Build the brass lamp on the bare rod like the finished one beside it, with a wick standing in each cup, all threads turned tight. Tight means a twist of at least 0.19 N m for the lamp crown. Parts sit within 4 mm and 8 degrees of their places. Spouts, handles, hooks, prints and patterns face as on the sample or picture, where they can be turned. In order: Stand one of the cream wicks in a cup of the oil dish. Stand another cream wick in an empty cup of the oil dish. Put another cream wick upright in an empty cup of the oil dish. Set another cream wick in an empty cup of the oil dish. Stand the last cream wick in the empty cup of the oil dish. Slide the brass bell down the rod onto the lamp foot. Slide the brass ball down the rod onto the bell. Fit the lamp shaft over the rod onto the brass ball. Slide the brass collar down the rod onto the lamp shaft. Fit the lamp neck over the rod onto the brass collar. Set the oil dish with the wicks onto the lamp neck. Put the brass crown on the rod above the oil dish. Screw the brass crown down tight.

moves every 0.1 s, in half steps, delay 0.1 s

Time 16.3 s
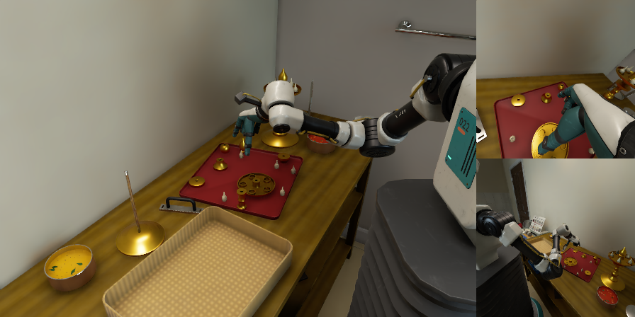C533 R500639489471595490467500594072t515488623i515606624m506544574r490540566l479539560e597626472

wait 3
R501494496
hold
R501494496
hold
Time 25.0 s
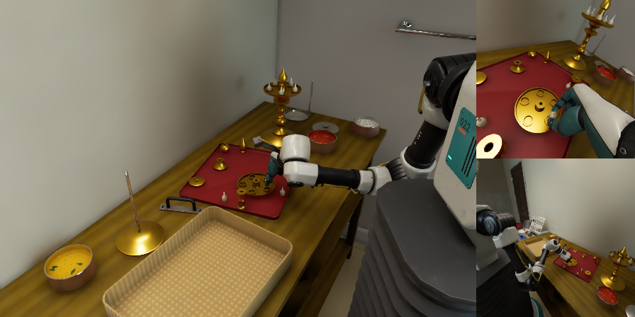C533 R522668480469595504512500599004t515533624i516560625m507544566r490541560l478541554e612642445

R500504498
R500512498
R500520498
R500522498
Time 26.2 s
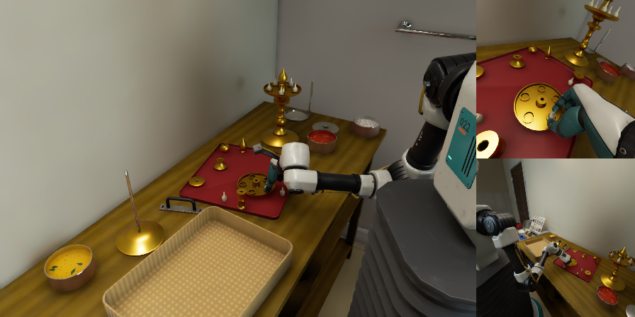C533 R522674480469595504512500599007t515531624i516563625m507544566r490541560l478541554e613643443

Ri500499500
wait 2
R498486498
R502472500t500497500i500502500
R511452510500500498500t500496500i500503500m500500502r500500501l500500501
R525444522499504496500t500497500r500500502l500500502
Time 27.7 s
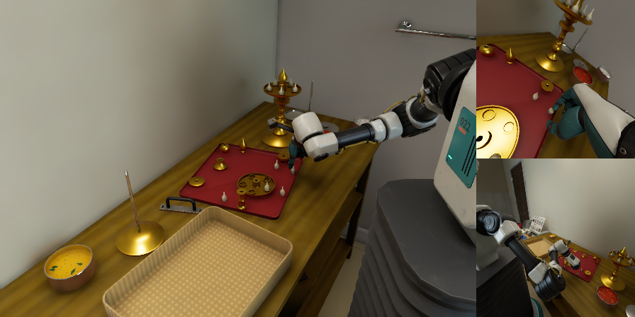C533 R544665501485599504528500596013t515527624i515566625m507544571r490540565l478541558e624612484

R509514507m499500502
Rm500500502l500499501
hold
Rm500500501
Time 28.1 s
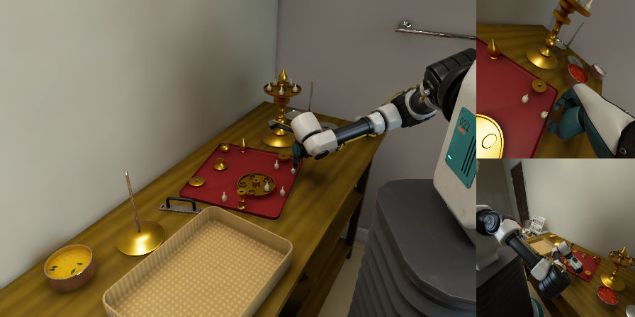C533 R548668505490599504533500594013t515527624i515566625m506543573r490540566l479539559e624610486

hold
R498500500
R495508503
R493518507
R490530511
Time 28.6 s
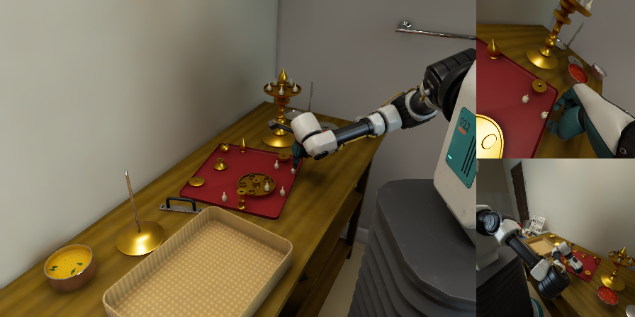C533 R547669505490599504533500594013t515527624i515566625m506543574r490540566l478539560e624612484

R488536510
R493534505
R496522499500500500500
R500510498
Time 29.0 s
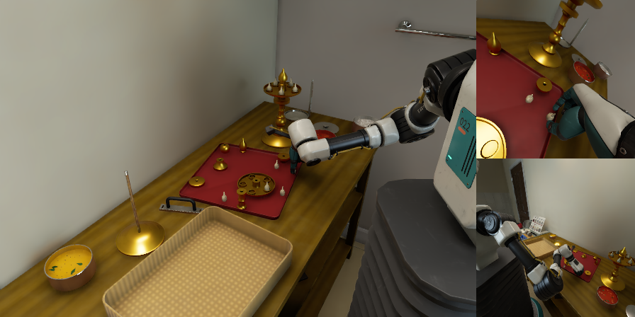C533 R546675507490599503533500594013t515527624i515566625m506543574r490540566l478539560e623619478

hold
hold
Rt500504500i501495500
hold
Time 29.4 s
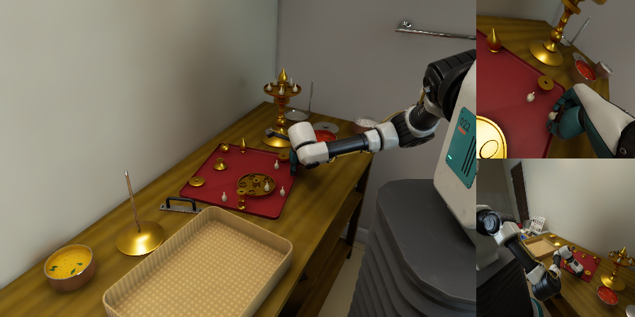C533 R546676507490599503533500594013t515527624i515566625m506543574r490540566l478539560e623621477

Rt500504500i501495500
Rt500504500i500495500
Rt500504500i500495500
Rt499500500i500499500
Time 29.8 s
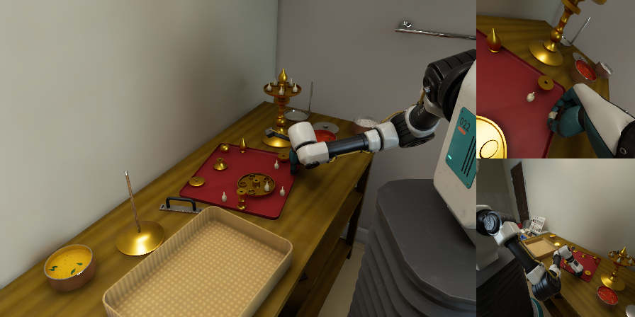C533 R546676507490599503533500594005t515532625i516560626m506543574r490540566l478539560e623621477

Rt500504499i501495498m500500499r500500499l501500499
Rt501505498i501494498m500500497r500500497l501500497
Rt501507498i501494498
Rm500500497r500500497l500500497
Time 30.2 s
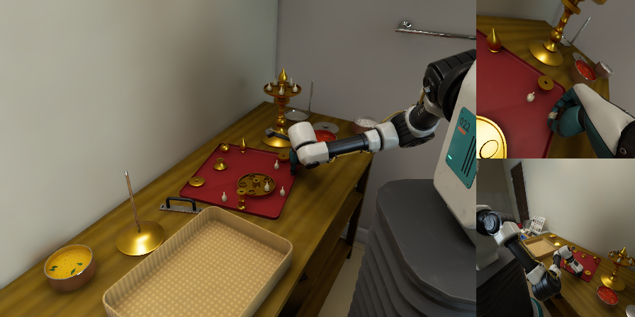C533 R546676507490599503533500594004t515532624i516559625m506544572r490540564l479539557e623621477

Rm500500497r500500497
Rm500500497r500500497l500501498
hold
R498496498m500500497r500501498l500501499
R498488498
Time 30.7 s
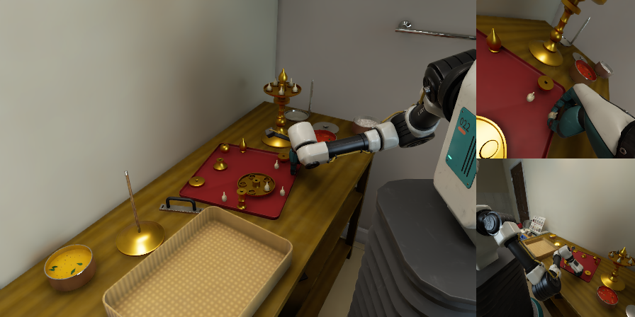C533 R546676507490599503533500594004t515532624i516559625m506544568r490540560l479540555e623621477

R498476498
R487460492
R470448486
R439454473500496500500
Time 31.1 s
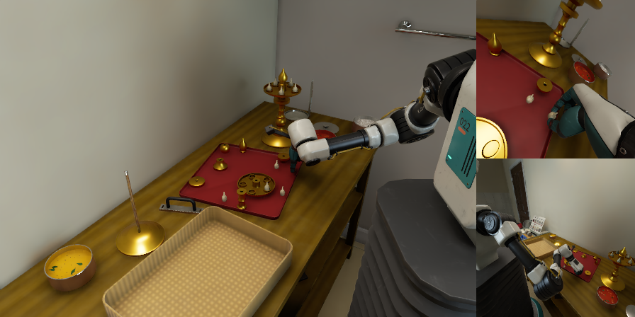C533 R545672507490599503533500594004t515532624i516559625m506544566r490541559l478540554e621619479

R413468461500494500500
R394482449500492500500
R391484446500492500500
R391486446500492500500
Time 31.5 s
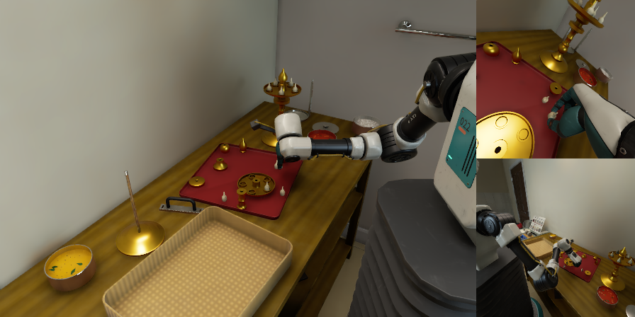C533 R529666500490599503530501596004t515532624i516559625m506544566r490541559l478540554e602634462

R394490451502492500500
R402496454502492500500
R413504459502492500500
R438512469
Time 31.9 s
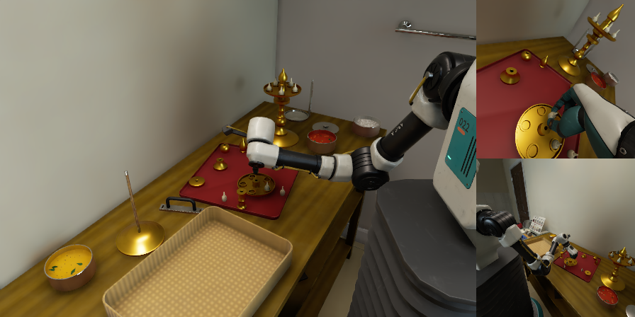C533 R511665491490600502525500597004t515532624i516559625m506544566r490541559l478540554e586638449

R464516481500496502500
R487512492
hold
hold
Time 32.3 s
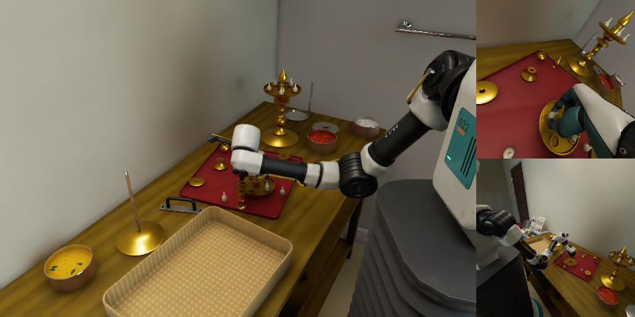C533 R502668487490600502522500597004t515532624i516559625m506544566r490541559l478540554e578637442

hold
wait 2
R504496499
hold
hold
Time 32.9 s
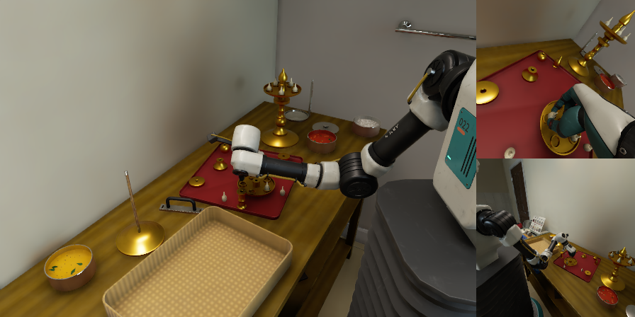C533 R502668487490599502522500597004t515532624i516559625m506544566r490541559l478540554e578637442

hold
R502504498
R502510498
R502518498
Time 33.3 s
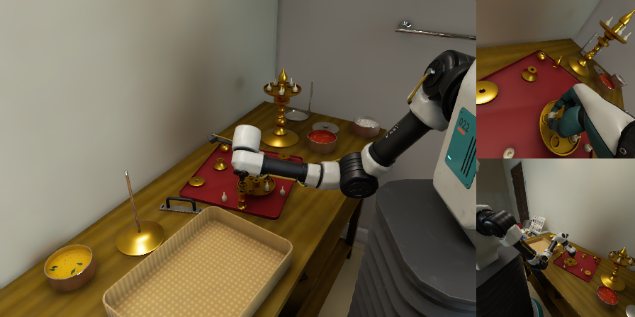C533 R502669487490599502522500597004t515532624i516559625m506544566r490541559l478540554e578637442

R502520500
R502520500
R502516498t501505499i500496499l500500499
Rt500502500i500499500l500500499
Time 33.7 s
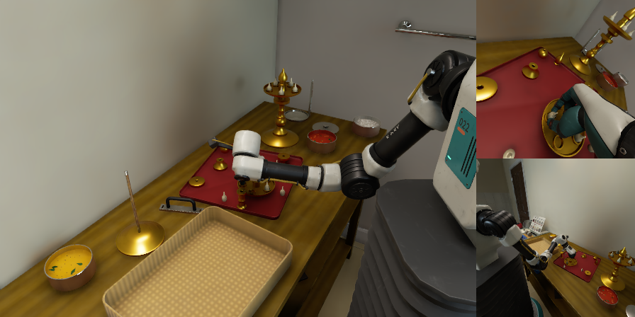C533 R502674488490599502522500597004t515532624i516559625m506544566r490541559l478540554e579638441

Rt500499500i500501500l500500501
Rt500497500i500502500l500500501
hold
hold
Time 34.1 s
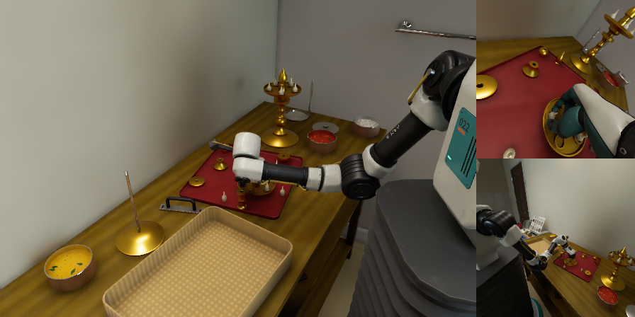C533 R502674488490599502522500597007t515530624i516561626m506544566r490541559l478540554e579638441

Rt500501500i500502500m500500502r500500502l500500502
Rt500501500i499502500m500498504r500498503l501499503
Ri499502500m500498504r500498503
Rm500499503r500499503l501499503
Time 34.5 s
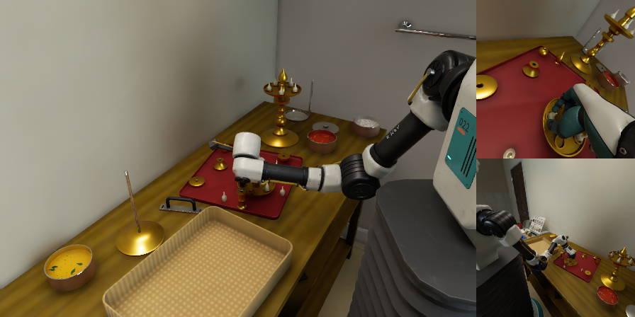C533 R502674488490599502522500597008t515530624i516563626m506542569r490540562l479539557e579638441

Rm500500502l500500502
Rm500500502r500500502
R500490498m500501502l500500501
R500480498r500501501
R509462495t500497500i500502500m500501501r500501501
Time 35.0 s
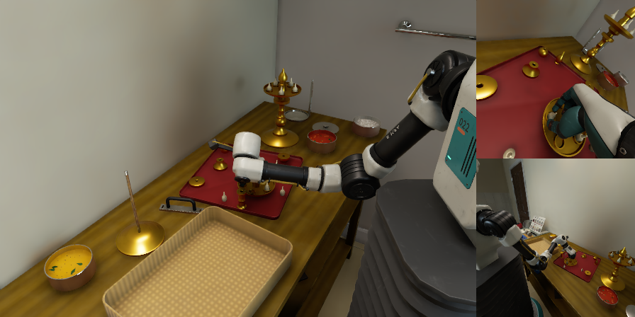C533 R502673488490599502522500597008t515530624i515564626m507543573r490539565l479539559e579638441

R526446490502500502500m500501501
R553448479501500506500i500502500
R581464469503500510500
R603484460504500515500
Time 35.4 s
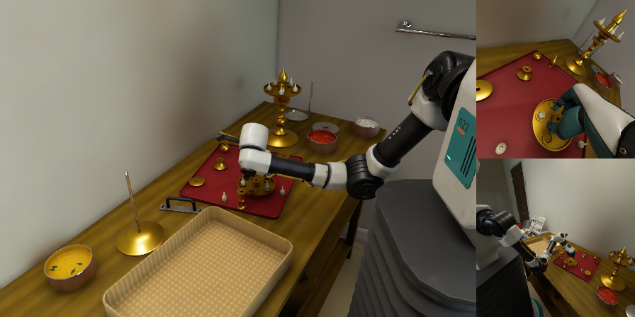C533 R510665485486599503522500597012t515527624i515566626m507543574r491540566l479539560e587640443

R611492457504500515500
R607498459504500517500
R600506462504500517500
R579516469504500515500
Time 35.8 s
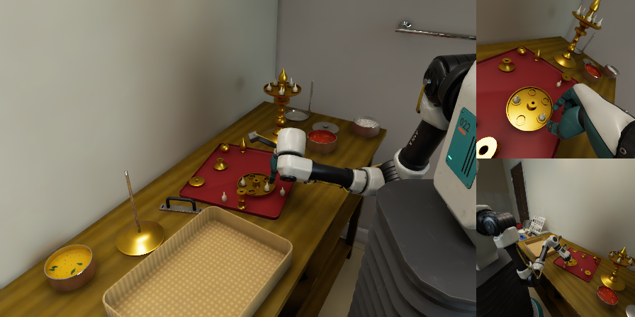C533 R530664477475597506522500598013t515527624i515566626m507543574r491540566l479539560e612643442

R549520479503500510500
R522518489501500506500
hold
hold
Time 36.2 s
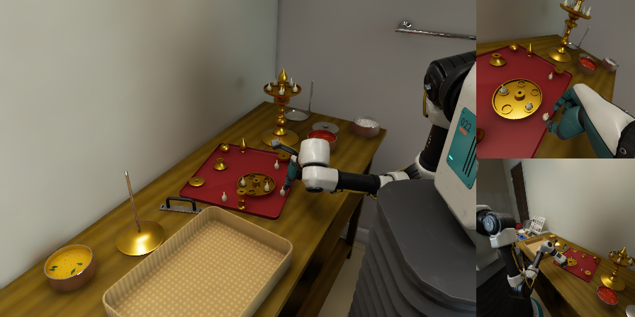C533 R537668475470595507522500598013t515527624i515566626m507543574r491540566l479539560e623643440

hold
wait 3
R498498498
R496500497
hold
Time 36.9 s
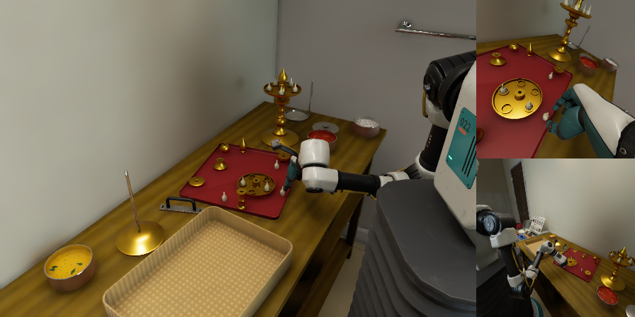C533 R536668475470595507522500598013t515527624i515566626m507543574r491540566l479539560e622643439

hold
hold
R496504501
R493512505
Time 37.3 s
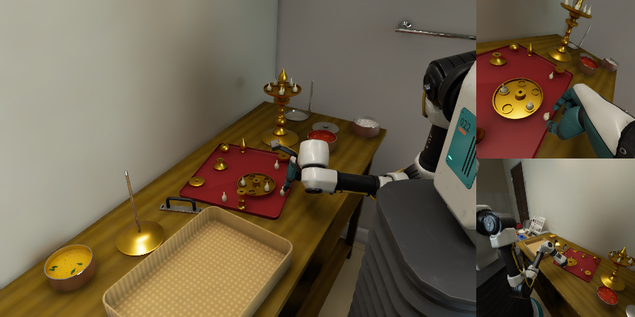C533 R536668475470595507522500598013t515527624i515566626m507543574r491540566l479539560e622643439

R489526508
R488534510
R491534507
R496524501
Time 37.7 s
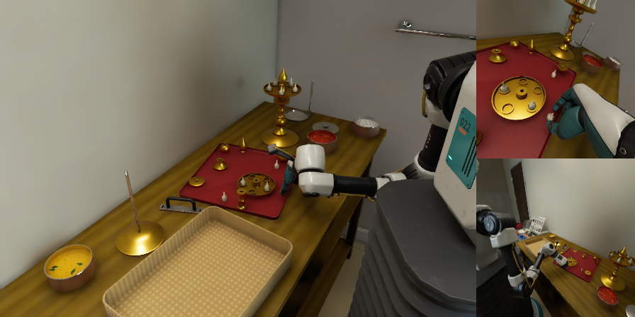C533 R534674477470595507522500598013t515527624i515566626m507543574r491540566l479539560e621643440

R500512498500500502500
hold
hold
Rt500506500i500494500
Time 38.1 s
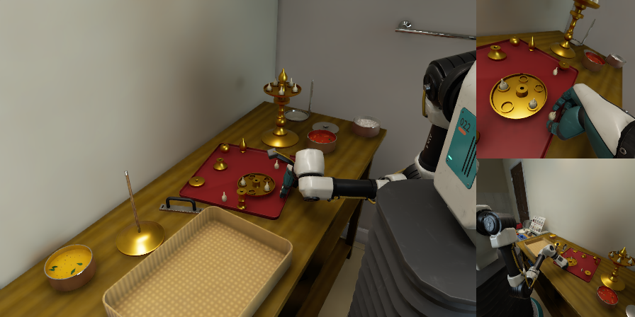C533 R534676477470595507522500597013t515527624i515566626m507543574r491540566l479539560e622643440

hold
Rt500505500i501494500
Rt500504500i501494500
Rt500502499i500496499
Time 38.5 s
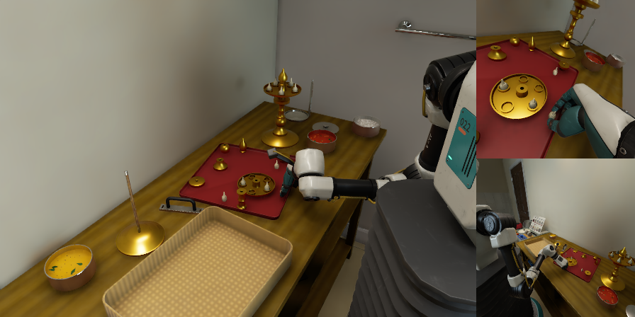C533 R534676477470595507522500598005t515532625i516561626m507543574r491540566l479539560e622643440

R498498498t500506498i500494497m500500498r500500498l500501498
Rm500500497r500500497l501500497
Rt501508498i501493498m500500497l501500497
Rm500500497r500500497l500500498
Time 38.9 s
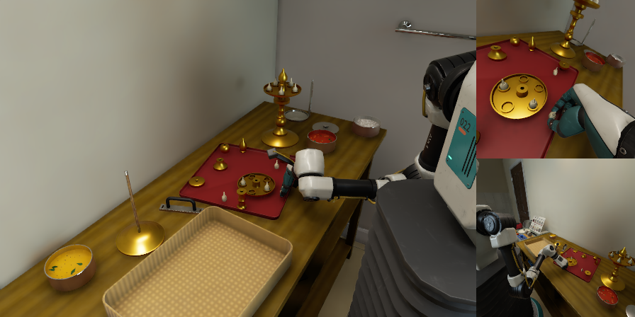C533 R534676477470595507522500598004t515533624i516559625m507544571r491540563l479539557e622643439

Rm500500497l500500498
hold
Rm500500497r499501498l500501498
R500490498
R500480498
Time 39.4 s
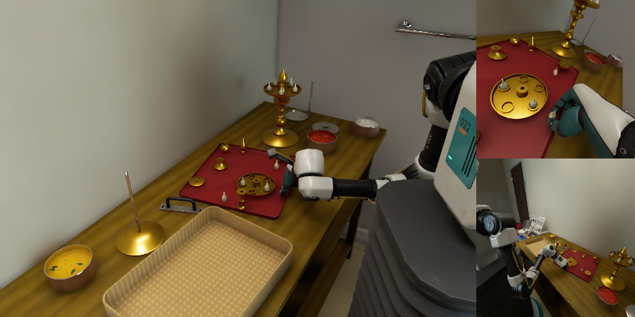C533 R534676477470595507522500598004t515533624i516559626m507544567r490541560l479540554e622643439

R495466503500496500500
R488454512500490500500
R480456525502480500500
R475472537502470500500
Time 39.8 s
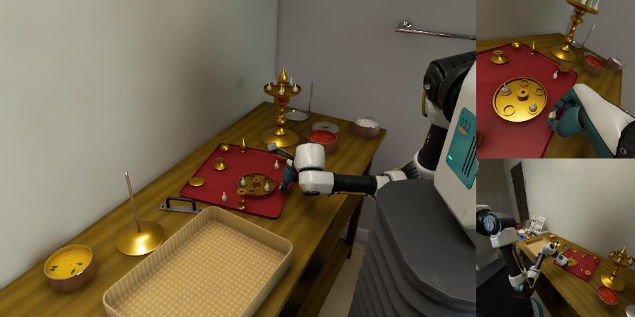C533 R533670478469595505518500598004t515533624i516559626m507544567r490541559l478540554e622641446

R472490540500462498500
R472496540500460500500
R472496538500460500500
R470496540500460500500
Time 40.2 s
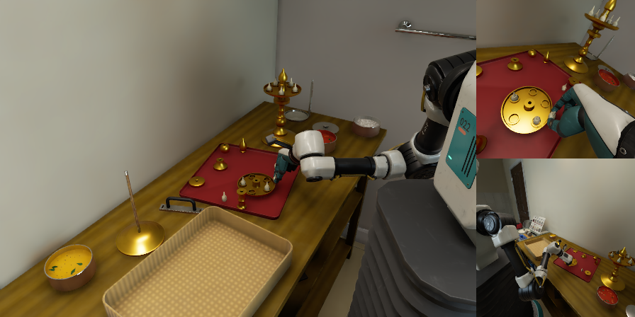C533 R528668486469595499495500600004t515533624i516559626m507544567r490541559l478540554e625631464

R470496538500464500500
R475496531500472500500
R485496520500484500500
hold
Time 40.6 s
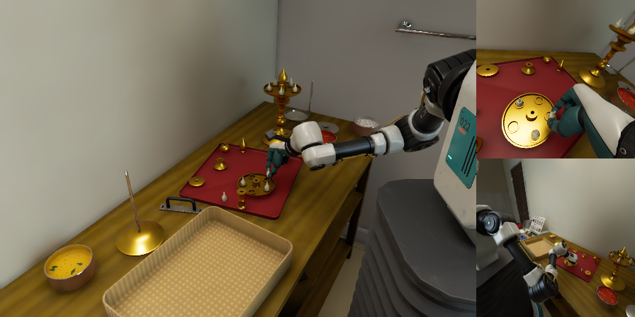C533 R523668493470595492473500596004t515533624i516559626m507544567r490541559l478540554e625620477

R498498502500498500500
hold
hold
R500504498
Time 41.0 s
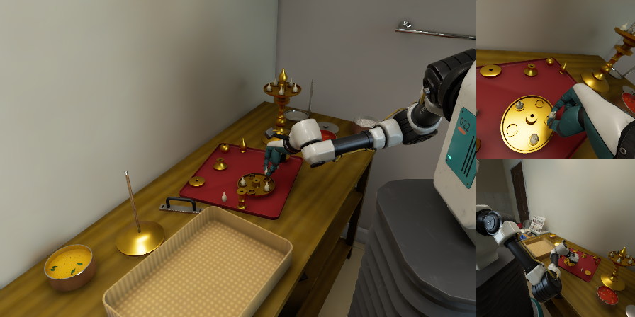C533 R522668493471595491471500596004t515533624i516559626m507544567r490541559l478540554e625619478

R500512498
R498520500
R498522500
R498520500
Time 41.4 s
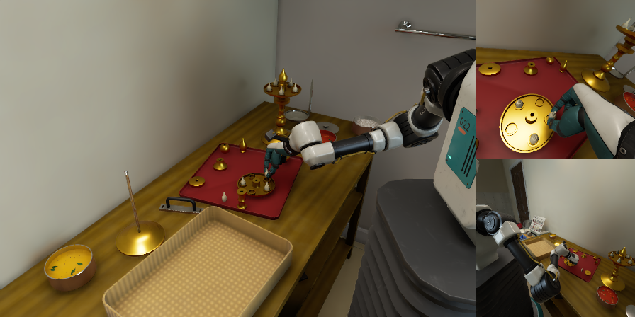C533 R522670494471595491471500596004t515533624i516559626m507544567r490541559l478540554e625621476

R498514498t501505499i501495499
R498508498t500502500i500498500
Rt500499500i500501500
R500498498t500497500i500503500
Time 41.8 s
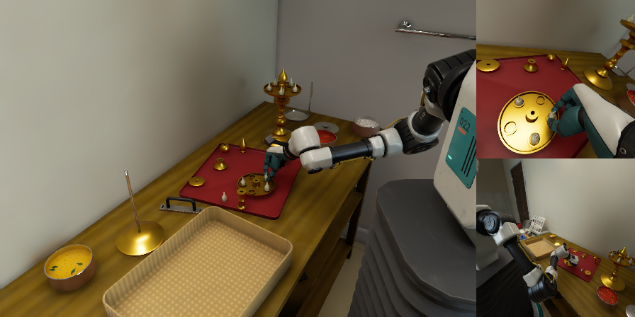C533 R522674494471595491472500596005t515532625i516560626m507544566r490541559l478540554e625624473

hold
hold
Rt500500499i499502500m500500502r500500502l500500502
Rt500501500m500501504r500499504l500500503
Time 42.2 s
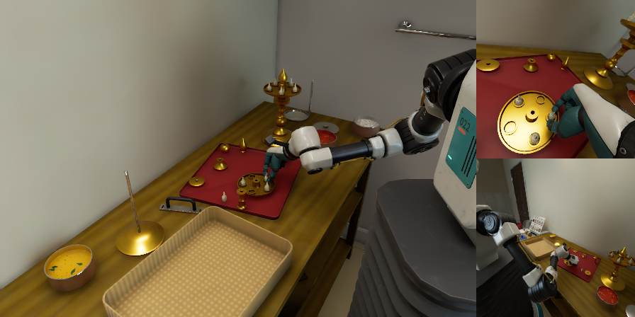C533 R522674494470595491472500596009t515529624i516563626m507544567r490541559l478540554e625624473

Rr500499504
Ri500500499m499501503r500500504
Rm499500502r500500502l500500502
Rm500500502r500500502
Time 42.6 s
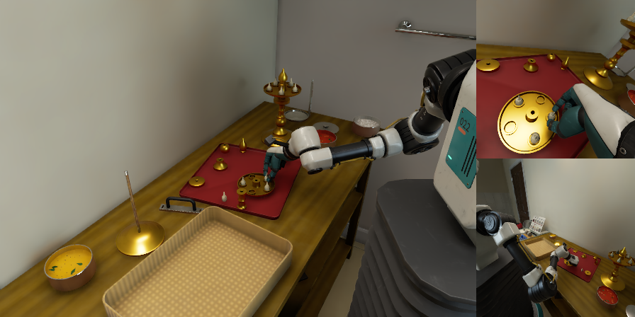C533 R522674494471595491472500596009t515530624i515563625m506545572r490540565l478540558e625624473

Rm500500502
Rl501499501
R498490498m500499501
R498478498m500499501
R500458498t500497500i500502500
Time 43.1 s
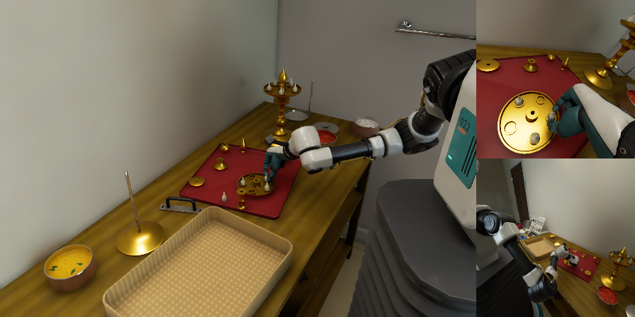C533 R522673494470595491472500596009t515530625i515564625m506544573r490540566l479539559e625624473

R500438498500500498500m500500501
R503432507503500490500
R509448521507500477500
R522472546511500467500
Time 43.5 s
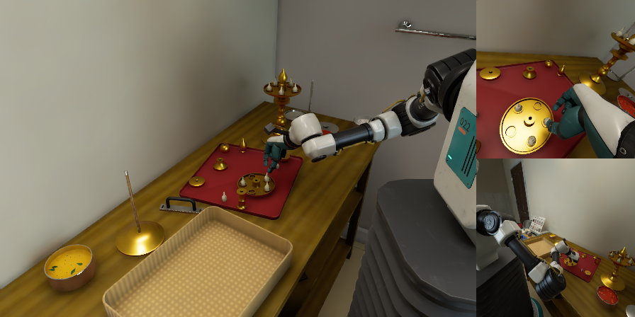C533 R523663495474596492472500596012t515528625i515565625m506544574r490540566l479539559e624614482

R537492570512500461500
R543508581512500461500
R541520579512500461500
R530526557511500467500
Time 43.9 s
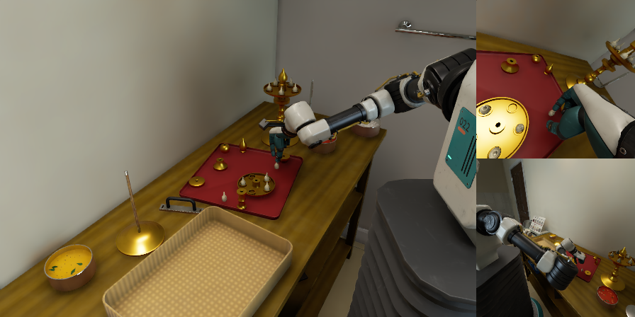C533 R531663510500600500471500596012t515527625i515565625m506544574r490540566l479539559e619601492

R518528533508500475500
R507522511504500484500
R502512500503500492500
hold
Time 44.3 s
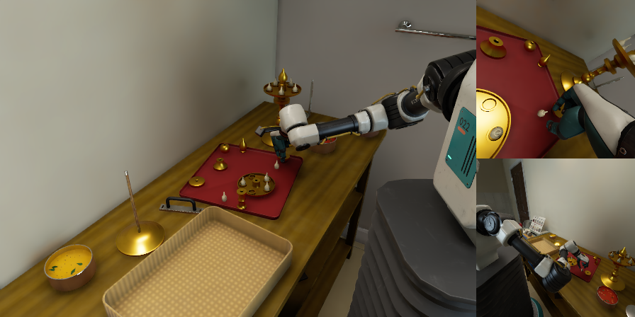C533 R534668514513599503472500596012t515527625i515565625m506544574r490540566l479539559e617613485

hold
hold
R494504499
R490512501
R486526502
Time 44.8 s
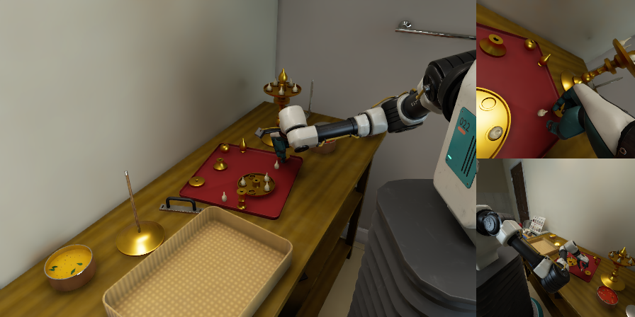C533 R534669515513599504471500596012t515527625i515565625m506544574r490540566l479539559e616616483

R485534504
R488534500
R494526499
hold
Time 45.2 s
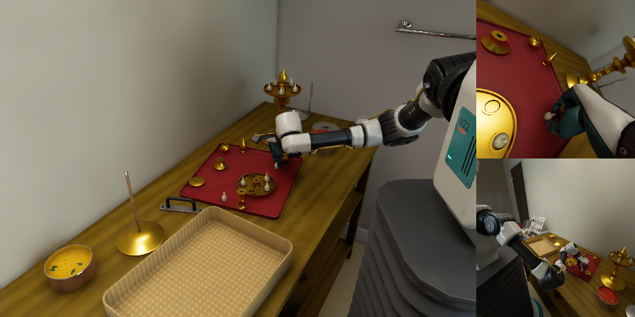C533 R531675515513599504472500596012t515527625i515565625m506544574r490540566l479539559e613623476

hold
R500498498
Rt500506500i500496500
R500498498
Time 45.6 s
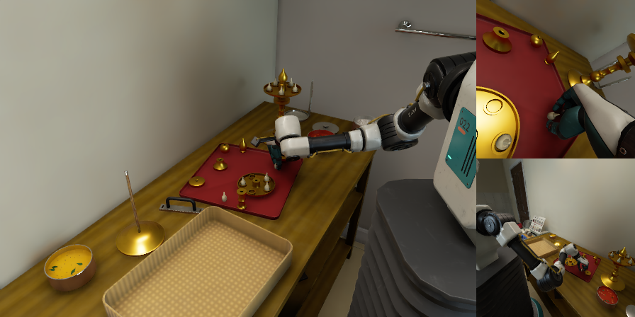C533 R531676515513599504471500596011t515529625i515565625m506544574r490540566l479539559e613624476

Rt500506500i500496500
Rt500505500i500496500
Rt500501500i500499500
Rt500504499i500496499m500500499r500500499
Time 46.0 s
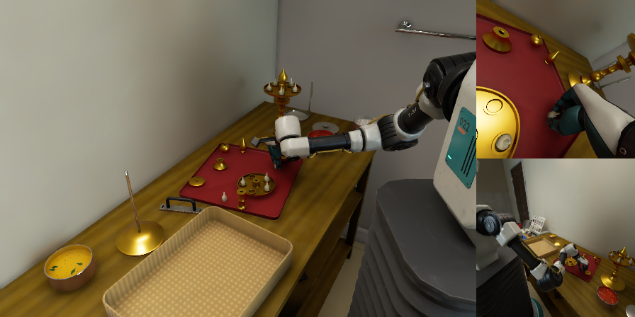C533 R531676515513599504471500596004t515533625i515562626m506544574r490540566l479539559e613623476

Rt501506498i501495498m500500497r500500497l500500497
Rt501507498i501493498
Rm500500497r500500497
Rm500500497r500500497l501501498
Rm500500497l501501498
